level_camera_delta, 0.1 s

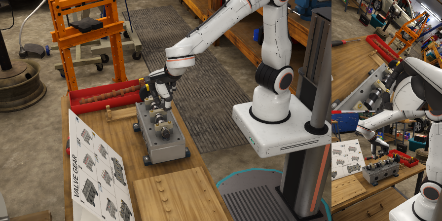R -57 773 1168, 2 100 1, -45 0 89, 1, tips 24 50 155, 25 84 157, 9 60 102, -14 57 90, -31 56 82. Base. Camera 958, -3 56 83, 100 5 0

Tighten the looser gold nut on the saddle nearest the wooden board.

R496501481499452501499t500500500i500500500m500501502r500500503l501500502 B500500500
